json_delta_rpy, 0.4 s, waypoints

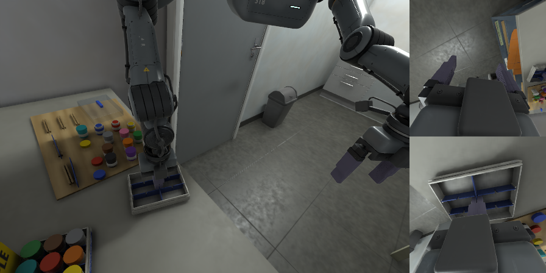R 515 -386 29, 0 0 -100, 29 -96 0, 1. L 637 75 235, 0 0 -100, 0 -100 0, 94. Base. Camera 876 -345 527, -76 16 -63, 9 99 14

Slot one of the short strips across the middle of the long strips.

{"right": {"position": {"x": 0.0, "y": 0.0, "z": 1.0}, "grip": 0.15}, "left": {"position": {"x": -0.3, "y": 0.3, "z": -0.1}}, "base": {"forward": -0.1, "left": 0.0, "turn_left": 0.0}}
